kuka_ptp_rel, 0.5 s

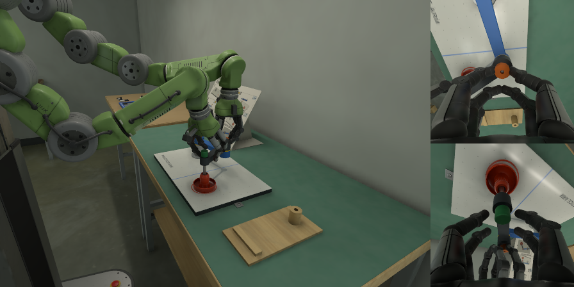R joints -6 -2 25 95 150 123 17, 532 -95 133, 28 25 -92, -65 76 1, 44, tips 19 -30 147, 18 30 146, -18 30 147, -18 -29 146. L joints -24 43 13 45 136 125 -17, 613 -40 144, 0 0 -100, 100 5 0, 18, tips 18 17 146, 18 -18 146, -18 -5 141, -18 5 141. Torso joints 829. Base. Camera 311 -795 461, 30 88 -38, 95 -31 2

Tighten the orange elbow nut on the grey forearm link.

R: GRIP(44.1)
L: PTP_REL {A1 -0.13, A2 -2.52, A3 3.17, A4 0.08, A5 -0.69, A6 1.21, A7 -17.01}
L: GRIP(3.9)
L: SET_index({index_x -1.0, index_y 0.0, index_z 0.0})
